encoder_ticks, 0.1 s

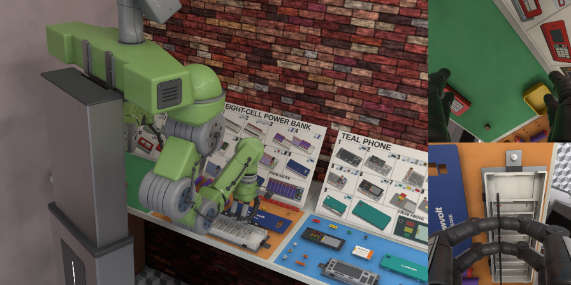R joints -20 -44 76 75 129 136 -51, 372 -94 54, 1 0 -100, -94 -34 -1, 0, tips 18 -7 130, 18 6 131, -18 7 131, -18 -7 131. L joints 45 -32 86 58 121 147 -127, 338 456 111, 0 -1 -100, 92 -39 0, 126, tips 18 74 147, 18 -74 147, -18 -74 147, -18 74 147. Torso joints 710. Base. Camera -628 -1095 1029, 58 68 -45, 77 -64 4
1825,1550,2912,2901,3516,3590,1468,0,18,-7,130,18,6,131,-18,7,131,-18,-7,131,2561,1686,3025,2707,3421,3721,599,126,18,74,147,18,-74,147,-18,-74,147,-18,74,147,710,0,0,2048

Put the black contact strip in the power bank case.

1799,1459,2901,2994,3521,3585,1498,0,18,-4,127,18,-1,126,-18,-1,126,-18,0,126,2561,1686,3024,2707,3421,3720,601,126,18,74,147,18,-74,147,-18,-74,147,-18,74,147,710,0,0,2048
